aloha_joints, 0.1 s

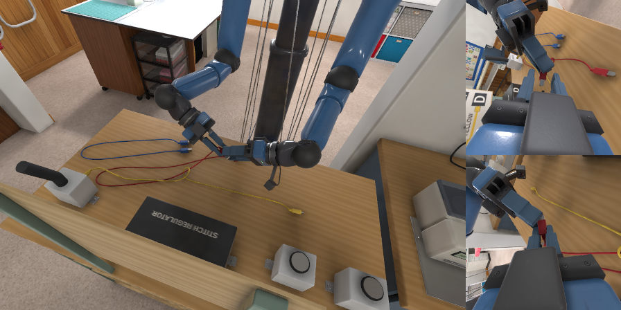R joints 22 5 95 57 -99 -41, 498 -188 114, 26 79 -55, 57 -59 -57, 15. L joints -20 24 64 67 -78 -151, 514 -159 122, -14 -91 -40, -39 42 -82, 36. Torso joints 795. Base. Camera 940 -109 632, -64 -6 -77, -17 98 6
[-0.354, 0.416, 1.109, 1.165, -1.366, -2.640, 0.38, 0.391, 0.090, 1.650, 0.998, -1.722, -0.713, 0.16, 0.795, 0.000, 0.000, 0.000]

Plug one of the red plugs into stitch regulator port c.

[-0.338, 0.410, 1.130, 1.163, -1.387, -2.633, 0.38, 0.390, 0.089, 1.651, 0.998, -1.722, -0.712, 0.00, 0.795, 0.000, 0.000, 0.000]
